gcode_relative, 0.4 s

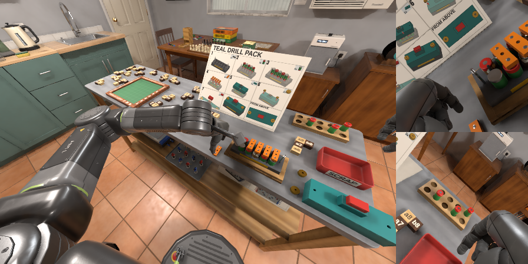R 461 -336 151, 0 0 -100, 98 -17 0, 14, tips 15 26 124, 15 66 125, 6 44 75, -10 40 66, -21 39 60. L 446 61 19, 0 0 -100, -95 30 0, 39, tips 15 -9 125, 15 -84 126, 6 -43 74, -10 -41 66, -22 -40 59. Base. Head 18 40. Camera 135 25 416, 64 24 -73, 31 -95 -4

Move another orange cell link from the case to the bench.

T2 G91 G1 X7.0 Y-40.1 Z50.4
